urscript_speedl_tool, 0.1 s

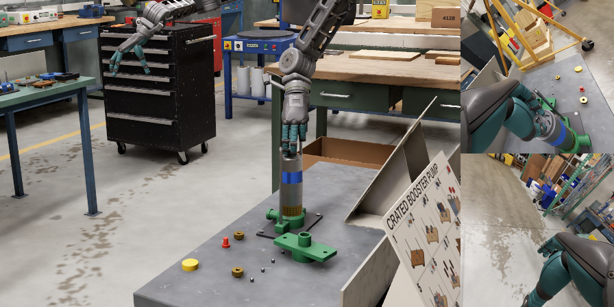R -361 372 2183, 0 100 0, -97 0 -23, 96, tips 15 -12 123, 21 106 124, 4 106 125, -13 107 122. L 140 455 1476, 0 100 -1, 11 1 99, 13, tips 15 -32 124, 24 -59 126, 6 -61 126, -10 -43 56. Base. Camera 663, -1 30 95, 100 2 0

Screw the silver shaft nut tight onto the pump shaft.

speedl(in_tool([0.000, 0.000, 0.000, 0.00, 0.00, 0.00]), a=5) # right
rq_move(0) # right
set_thumb([0.000, 0.000, 0.000]) # right
set_index([0.000, 0.000, 0.000]) # right
set_middle([0.000, 0.000, 0.000]) # right
set_ring([0.000, 0.000, 0.000]) # right
speedl(in_tool([0.000, 0.000, 0.000, 0.00, 0.02, -0.05]), a=5) # left
rq_move(255) # left
set_thumb([-0.004, 0.021, 0.007]) # left
set_index([0.000, 0.000, 0.000]) # left
set_middle([0.000, 0.000, 0.000]) # left
set_ring([0.000, 0.000, 0.000]) # left
set_base([0.000, 0.000, 0.00])
